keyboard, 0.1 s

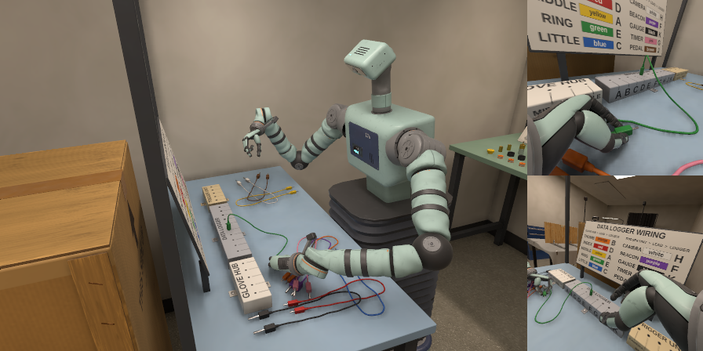R -61 477 1307, 19 77 -61, -83 -21 -52, 14, tips 13 21 104, 13 58 105, 5 37 63. L 13 703 911, -1 64 77, 100 0 2, 2, tips 13 -27 104, 14 -46 105, 5 -37 61. Base. Camera 1535, -2 40 92, 100 5 0

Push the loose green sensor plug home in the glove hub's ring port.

L> r3 x2 middle 0 0 -2
